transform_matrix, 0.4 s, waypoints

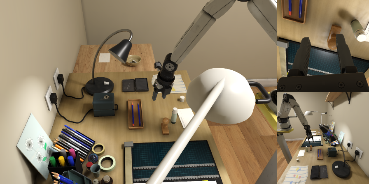R 509 -215 157, 16 -13 -98, -93 -34 -11, 38. Camera 646 530 789, -5 -78 -63, -100 6 1
matrix: 0.323 -0.933 0.159 0.509 -0.930 -0.343 -0.128 -0.215 0.174 -0.106 -0.979 0.157; gripper: 0.038

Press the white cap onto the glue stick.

matrix: -0.070 -0.997 0.037 0.396 -0.997 0.068 -0.042 -0.307 0.039 -0.040 -0.998 0.125
